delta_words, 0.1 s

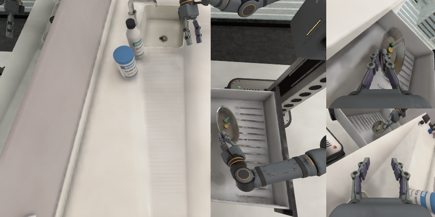R 107 684 595, 20 59 -78, -68 -49 -55, 60. L 233 868 204, -11 55 83, 80 -45 40, 6. Camera 1653, -4 93 37, 100 5 0

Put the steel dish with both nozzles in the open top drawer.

R right 0 L right 9 down 40 near 24 ccw 6 close 6
